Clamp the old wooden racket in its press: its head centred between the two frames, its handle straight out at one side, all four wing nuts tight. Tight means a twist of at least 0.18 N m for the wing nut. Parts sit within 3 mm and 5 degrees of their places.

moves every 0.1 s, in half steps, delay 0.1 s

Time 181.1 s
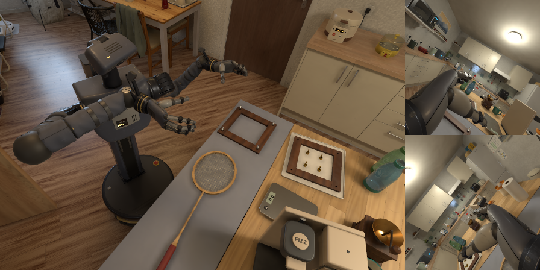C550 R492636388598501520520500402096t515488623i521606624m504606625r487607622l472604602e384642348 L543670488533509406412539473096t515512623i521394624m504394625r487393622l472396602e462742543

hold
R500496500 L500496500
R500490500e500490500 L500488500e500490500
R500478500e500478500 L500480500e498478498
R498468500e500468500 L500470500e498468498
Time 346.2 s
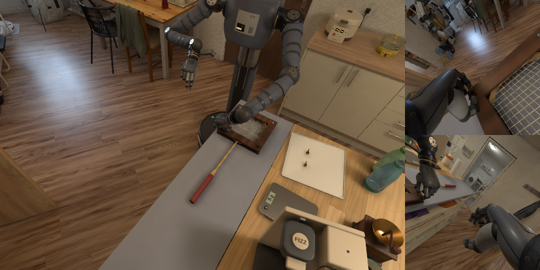C550 R490702506492593463480462410042t515518624i524575626m506575626r490540566l478539559e456687613 L535734458499600500574501433006t518468607i518438608m506456574r490460566l479461559e609665486

Li500501499
Lt499498500
L500500500500492498500t499503501i499496499
L500498500500476498500t499504500i499495499
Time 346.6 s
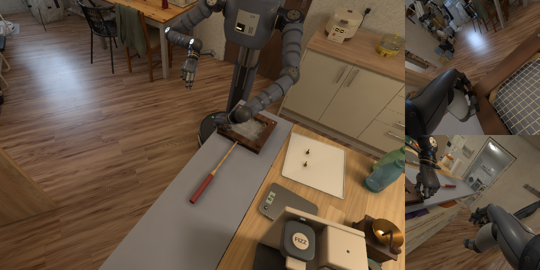C550 R490702506492593463480462410042t515518624i524575626m506575626r490540566l478539559e456687613 L535734459500600500575500433006t517468607i518438608m506456574r490460566l479461559e609664486

L502494500500460498500t499504500
L502486500500446498500t500503499i500499500
L502478500500440500500t501501500e566478493
L506466499498438502500t501500500
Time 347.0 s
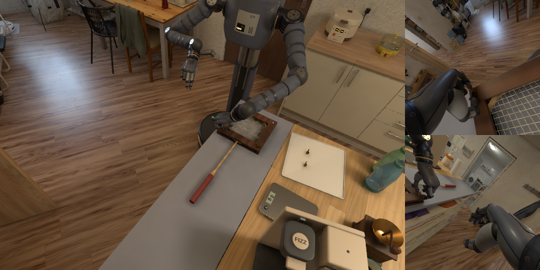C550 R490702506492593463480462410042t515518624i524575626m506575626r490540566l478539559e456687613 L535732459502600500592499462013t517473606i517433607m506456574r490460566l479461559e619664485

L527462489498438502500
L559470476497438505500
L581480466492438510500
L589490464488438512500
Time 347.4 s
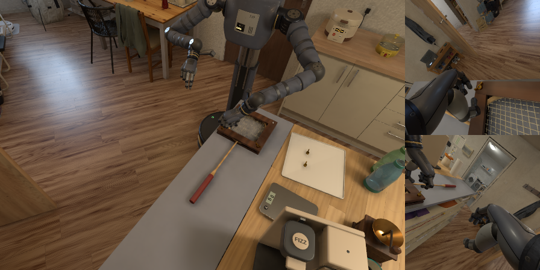C550 R489702506492593463480462410042t515518624i524575626m506575626r490540566l478539559e456687613 L544725454499600497600501509013t517473607i518434607m506456574r490460566l479461559e636656485

L587496464488440512500
L585498465488440512500
L583496465488440514500
L583496465488442514500
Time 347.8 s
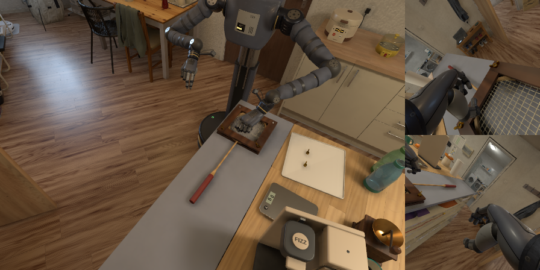C550 R490702506492593463480462410042t515518624i524575626m506575626r490540566l478539559e456687613 L563724446493599486585513552013t517473607i518434607m506456574r490460566l479461559e656654491

L577498466490448512500
L566500468492454510500
L564500469495454509500
L573500465497448509500e522502519
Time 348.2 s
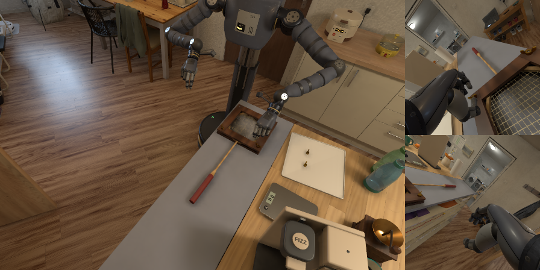C550 R490702506492593463480462410042t515518624i524575626m506575626r490540566l478539559e456687613 L579723438491597476557524578013t517473607i518434607m506456574r490460566l479461559e667659500

L581500464501444508500e517498513
L579500464505444507500e510500508
L573502465509448507500e505498503
L566502468511454506500e500496498
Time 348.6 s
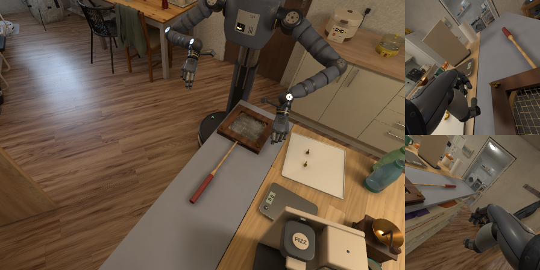C550 R490702506492593463480462410042t515518624i524575626m506575626r490540566l478539559e456687613 L597723430495597476519525595013t517473607i518434607m506456574r490460566l479461559e671659503

L567502466511452504500
L577502462515446504500
L582502459517442505500
L586502457517442505500
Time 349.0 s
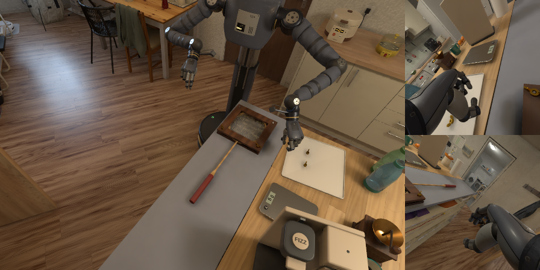C550 R490702506492593463480462410042t515518624i524575626m506575626r490540566l478539559e456687613 L613724422499599485479514597013t517473607i518434607m506456574r490460566l479461559e671659503

L586506459517442503500
L586510459517440503500
L575518463514446502500e461508476
L560528471508458501500e464510480
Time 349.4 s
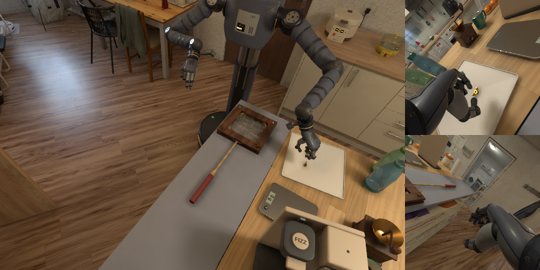C550 R490702506492593463480462410042t515518624i524575626m506575626r490540566l478539559e456687613 L632726414499600498438501579013t517473607i518434607m506456574r490460566l479461559e666660499

L539526481502472500500e473510486
L517512493
L502502500500498498500
hold
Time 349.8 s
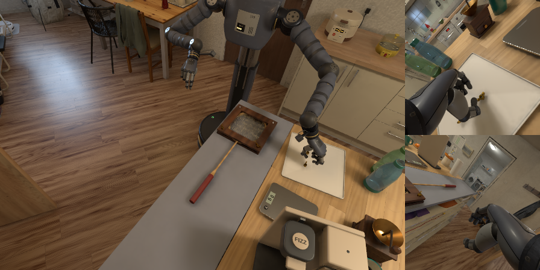C550 R490702506492593463480462410042t515518624i524575626m506575626r490540566l478539559e456687613 L639730410499600500426499567013t517473607i518434607m506456574r490460566l479461559e660662496

hold
Le499508504
Le497522509
L500500500e494532511
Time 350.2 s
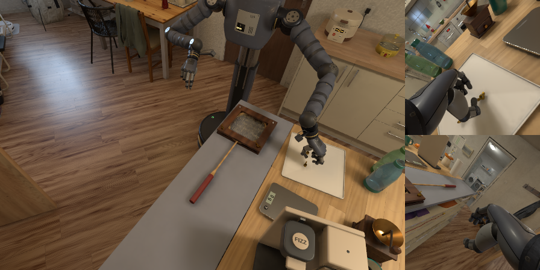C550 R490702506492593463480462410042t515518624i524575626m506575626r490540566l478539559e456687613 L639730410499600500426499567013t517473607i518434607m506456574r490460566l479461559e659663496

Le492534512
Le490534512
Le486536513
Le484536513
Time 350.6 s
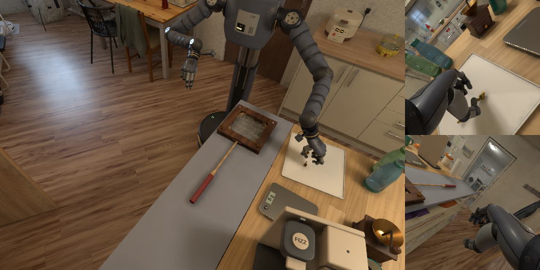C550 R490702506492593463480462410042t515518624i524575626m506575626r490540566l478539559e456687613 L639730410499600501426499567013t517473607i518434607m506456574r490460566l479461559e658670499

L500500500e480536514
Le478538512
Le476536512
Le472536513
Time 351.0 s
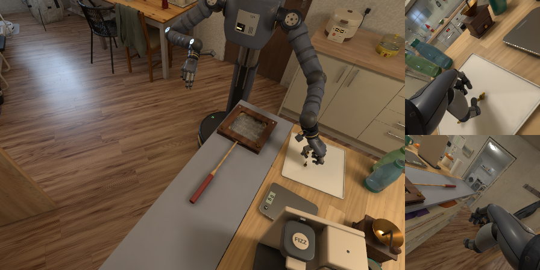C550 R490702506492593463480463410042t515518624i524575626m506575626r490540566l478539559e456687613 L639730410499600501426499567013t517473607i518434607m506456574r490460566l479461559e653678502

Le470534511
Le470530511
hold
hold
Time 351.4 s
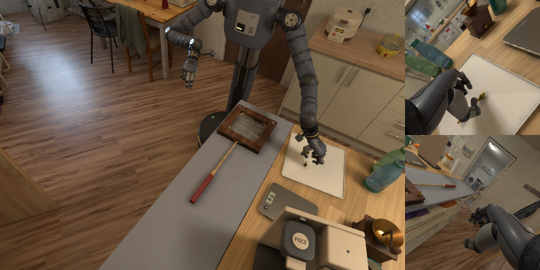C550 R490702506492593463480462410042t515518624i524575626m506575626r490540566l478539559e456687613 L639730410499600501426499567013t517473607i518434607m506456574r490460566l479461559e647685504

hold
L500504500
L500518502
L498534502500502500500
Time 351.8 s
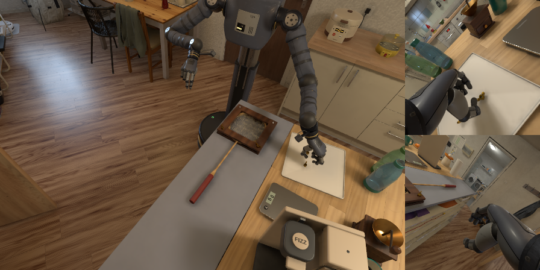C550 R490702506492593463480462410042t515518624i524575626m506575626r490540566l478539559e456687613 L639731410499600500426499567013t517473607i518434607m506456574r490460566l479461559e646686504

L498544502
L498542502498502498500
L498536502
L500528500
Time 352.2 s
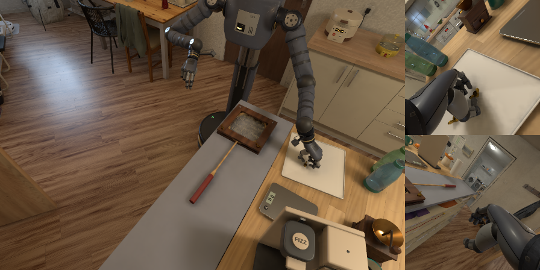C550 R490702506492593463480462410042t515518624i524575626m506575626r490540566l478539559e456687613 L639740411500600500427500568013t517473607i518434607m506456574r490460566l479461559e645688505

L500516500
hold
hold
hold
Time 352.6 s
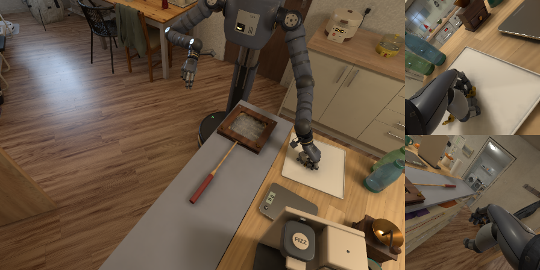C550 R490702506492593463480462410042t515518624i524575626m506575626r490540566l478539559e456687613 L639743411500600500427500568012t517472607i518434607m506456574r490460566l479461559e644689506

L500502500
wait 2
Lt500495500i500504501
hold
Li500505500
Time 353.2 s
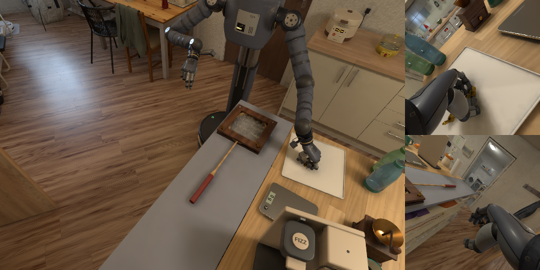C550 R490702506492593463480462410042t515518624i524575626m506575626r490540566l478539559e456687613 L639743411500600500427500568009t517470607i518436608m506456574r490460566l479461559e644689506

Li501505500
Lt500499500i501505500
Lt500498500i500505500
Lt500501500i500501500
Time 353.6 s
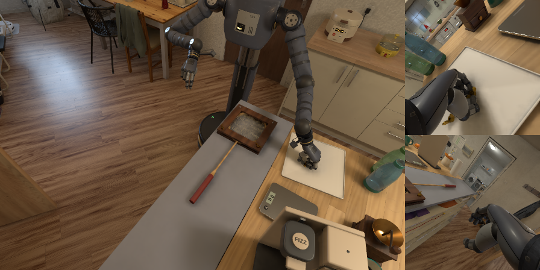C550 R490702506492593463480462410042t515518624i524575626m506575626r490540566l478539559e456687613 L639743411500600499427500568004t517467607i519441608m506456574r490460566l479461559e644689506

Lt500499498i500502498m500500498r500500499l500500499
Lt501497498i501503498m500500497r500500497l501500497
Lm500500497
Lt500496499i500504499m500500497r500500497l501499497
L500502500i500504499m500500497r500500497l501499497
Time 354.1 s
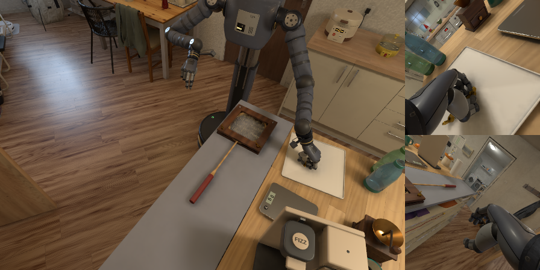C550 R490702506492593463480462410042t515518624i524575626m506575626r490540566l478539559e456687613 L639743411500600500427500568003t518467606i519442607m506456571r490460563l479461557e644689506

Lm500500497r500500497
Lm500500497r500500497l500500498
hold
L499486504m500500497r500499497l500500498
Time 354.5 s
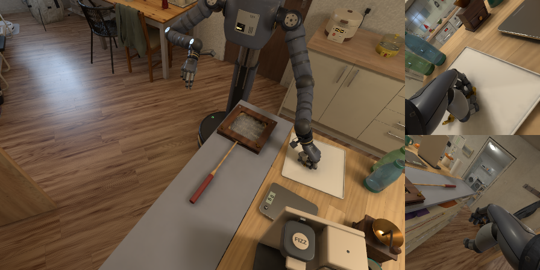C550 R490702507492593463480462410042t515518624i524575626m506575626r490540566l478539559e456687613 L639743411500600499427500568003t518467606i518442607m506456567r490460560l479460554e644689506

L496456511
L490428522498502500500t501496498i501505498m500500497l500499499
L483412542494504499500m500499498r499499499l500499499
L469426568487506498500
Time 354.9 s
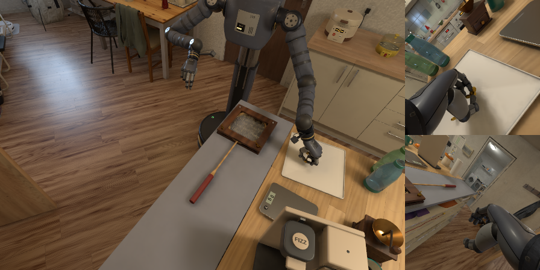C550 R490702506492593463480463410042t515518624i524575626m506575626r490540566l478539559e456687613 L638734413500600499427501569002t518466606i518442608m506456564r490459557l479460552e648689508

L458460595479506498500
L455488601477506498500t500496498r500499499l500499499
L463496588482506499500
L465500579490506502500
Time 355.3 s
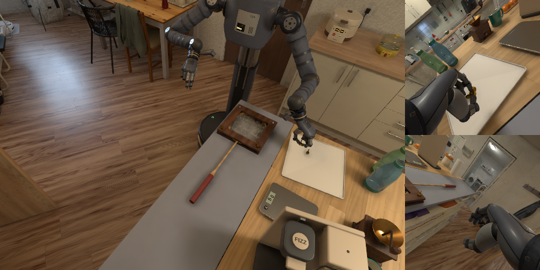C550 R490702506492593463480462410042t515518624i524575626m506575626r490540566l478539559e456687613 L630724431502599484431512571003t518466606i518442608m506455563r490458557l478459551e658694521

L462502582498508500500
L460502582504508499500e512510534
L463504578510506500500e504508524
L462508582516506501500e495512519
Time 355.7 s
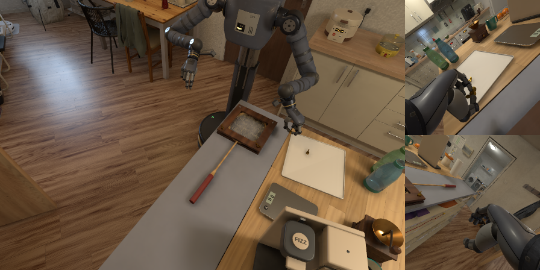C550 R490702506492593463480462410042t515518624i524575626m506575626r490540566l478539559e456687613 L621724449501598481435515574003t518466606i518442608m506455563r490457556l478458551e662698532

L453514593523506502500e489516520
L455516591524508500500
L464514573520506499500
L478510547512504500500
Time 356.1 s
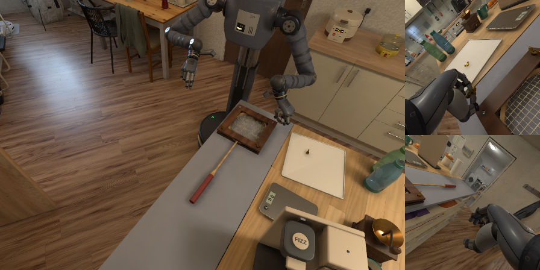C550 R490702506492593463480462410042t515518624i524575626m506575626r490540566l478539559e456687613 L612726469500600495438504579003t518466606i518442608m506455563r490457556l478458551e661701537

L489506520506502501500
hold
hold
hold
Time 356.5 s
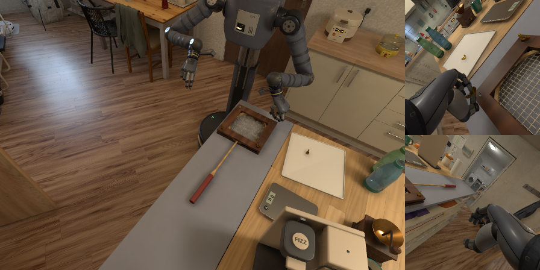C550 R490702506492593463480462410042t515518624i524575626m506575626r490540566l478539559e456687613 L609728475500600500440500580003t518466606i518442608m506455563r490457556l478458551e659702538

Le489508508
Le470524526
L500500500e454534538
Le446536542
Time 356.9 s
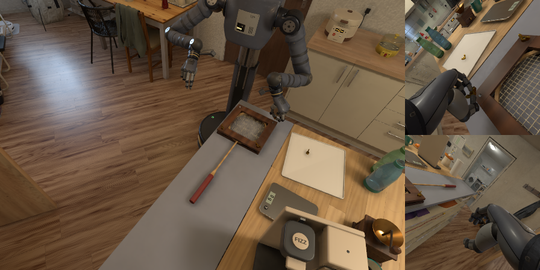C550 R490702506492593463480462410042t515518624i524575626m506575626r490540566l478539559e456687613 L609728475500600501440499580003t518466606i518442608m506455563r490457556l478458551e656705541

Le442532543
Le440528541
Le436526540
Le443520532
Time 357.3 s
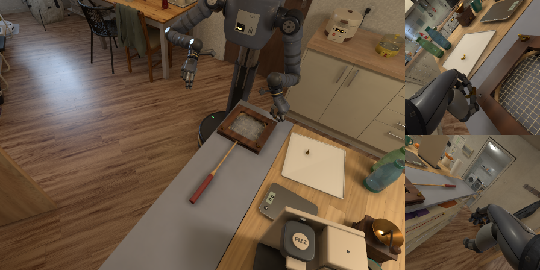C550 R490702506492593463480462410042t515518624i524575626m506575626r490540566l478539559e456687613 L609727475499600501440499580003t518466606i518442608m506455563r490457556l478458551e644712550

hold
hold
hold
L500516498
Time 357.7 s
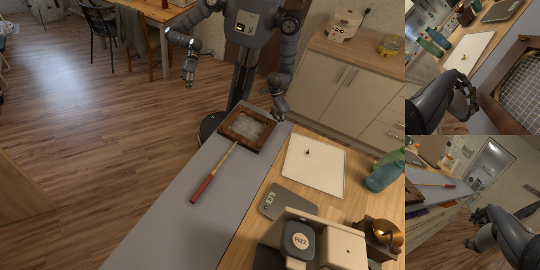C550 R490702506492593463480462410042t515518624i524575626m506575626r490540566l478539559e456687613 L609727475500600501440499580003t518466606i518442608m506455563r490457556l478458551e637714554

L497530496
L498528498
L500518500
L500512500
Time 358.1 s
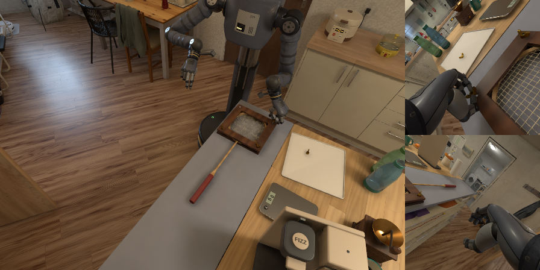C550 R490702506492593463480462410042t515518624i524575626m506575626r490540566l478539559e456687613 L609732475500600501440499580003t518466606i518442608m506455563r490457556l478458551e637714556

L500508500t500496499i501506497r500499500
L500506500
L500504500
hold
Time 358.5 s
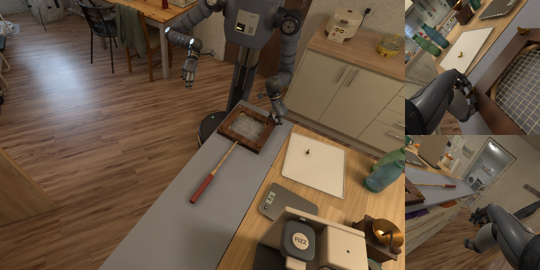C550 R490702507492593463480462410042t515518624i524575626m506575626r490540566l478539559e456687613 L609734475500600501440499580003t518467606i518442608m506455563r490457556l478458551e637715557

hold
L500496500500528500500t500498499i500503499
L500492498500558498500t500500499i500501500
L502492498498582498500t500502500i500499500
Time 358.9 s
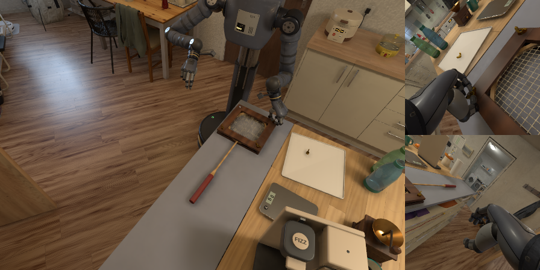C550 R490702506492593463480462410042t515518624i524575626m506575626r490540566l478539559e456687613 L609734475500600501447499585003t518467607i518442608m506455563r490457556l478458551e640714558

L502494498498602502500t500502500i500498499
L500496498500612502500
L500498498500614502500
L500498498500610502500
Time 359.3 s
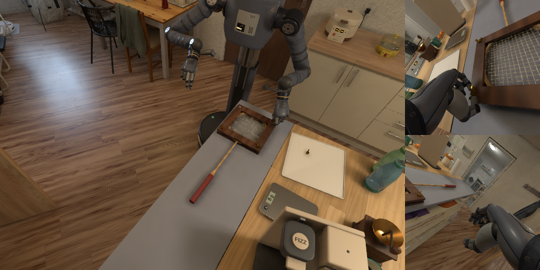C550 R490702507492593463480462410042t515518624i524575626m506575626r490540566l478539559e456687613 L609733474501600500517500599007t518469607i518439608m506455563r490457556l478458551e665702557

L498498498500604502500t499500499
L498498498500600502500
L498498498500596502500e531416420
L498498498500594502500t499500500i500502499
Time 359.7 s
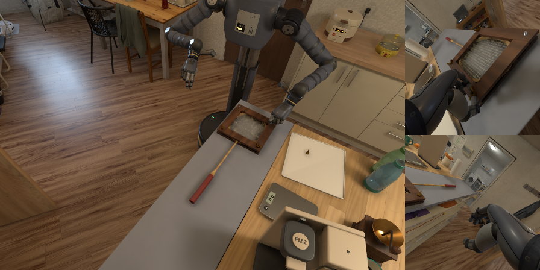C550 R490702506492593463480462410042t515518624i524575626m506575626r490540566l478539559e456687613 L609733474501600500583499555008t518470607i518439608m506455563r490457556l478458551e686678541

L498498498500596502500
L500498500500600502500
L498500500502608502500
L498500502502614500500
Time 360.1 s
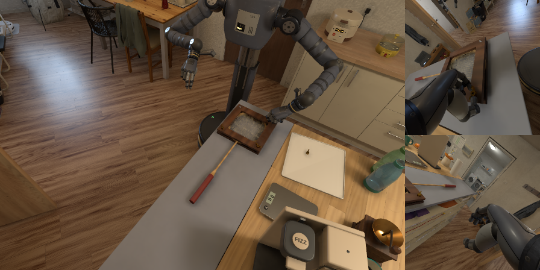C550 R490702506492593463480462410042t515518624i524575626m506575626r490540566l478539559e456687613 L608733474500600499599500485008t518470607i518439608m506455563r490457556l478458551e682674526

L498500502500610500500
L500498502500600500500
L500498502500582500500i500502499
L500498502500558500500
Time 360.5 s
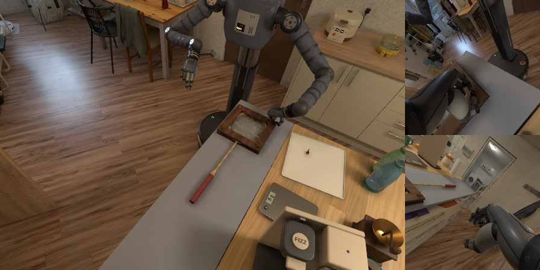C550 R490702506492593463480462410042t515518624i524575626m506575626r490540566l478539559e456687613 L607733474499600500556500417008t517470607i518439608m506455563r490457556l478458551e667679512

L502496502500508498500
L502494500500458498500t500500501i501503499
L504490499500422500500
L504486497500398502500t500499500i500502499
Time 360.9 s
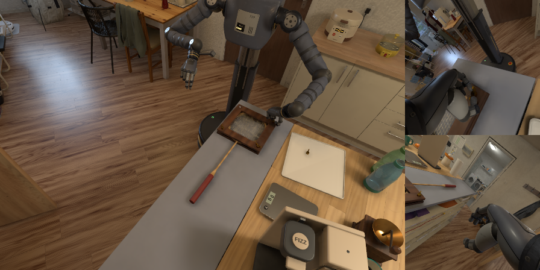C550 R490702506492593463480462410042t515518624i524575626m506575626r490540566l478539559e456687613 L607732474500600500548500412007t517470607i518440608m506455563r490457556l478458551e665679510

L502484498500388502500i499500500
L502486500500384500500t500499499i499497500m500501503r500502502l500501502e576466572
L502490500500388500500i499497501m500501507r500501503l500501503
L500494500498394502500t500499500m500502507r500502507l501502506e554466564
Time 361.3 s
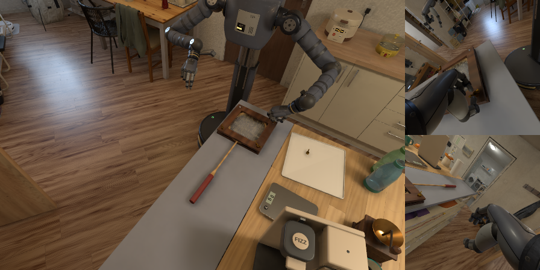C550 R490702506492593463480462410042t515518624i524575626m506575626r490540566l478539559e456687613 L608730474501600500597499474006t517469607i518441607m506455564r490457557l478459551e681673524

L498496500498400502500m500500506l500501504e525516575
L500496500498404502500t500499500m500500502r500500502l500500502e498558584
L502498500498402500500m500500502r500500502l500500502e478576581
L502498502498396500500m500500502r500500502
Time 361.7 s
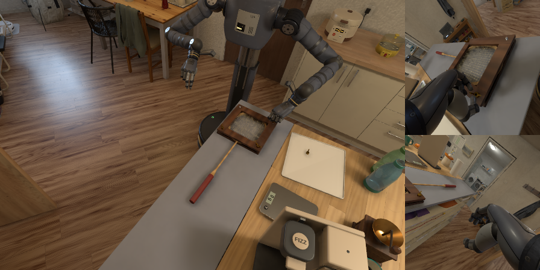C550 R490702506492593463480462410042t515518624i524575626m506575626r490540566l478539559e456687613 L609729474500600501587500549005t517468607i518439608m506457571r490459563l478460556e687676539

L500498502498390500500m500500502r500501503
L500498500498386498500m500499502l501500502
L500498500500384498500
L498500500500388498500
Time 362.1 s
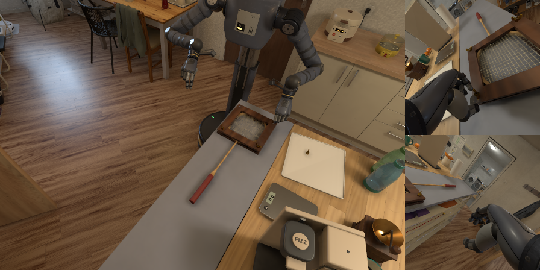C550 R490702507492593463480462410042t515518624i524575626m506575626r490540566l478539559e456687613 L609729474500600500524500597005t517468607i518439608m506457573r490460566l478460558e671697553

L498504502498398498500
L498510502498418498500l500501500
L498514502500446498500
L500516500500496500500
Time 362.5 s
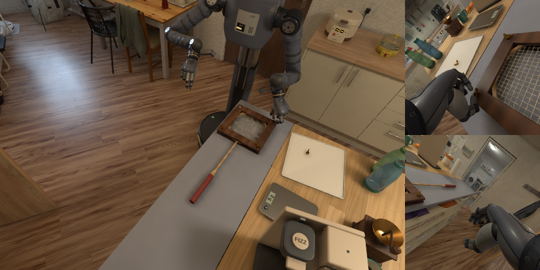C550 R490702506492593463480462410042t515518624i524575626m506575626r490540566l478539559e456687613 L609730475500600500452500588005t517468607i518439608m506456574r490460566l479461559e646712555

L502514498500544500500
L504508499500580500500e603460508
L504502499500602500500e632434499
L502500498500612500500
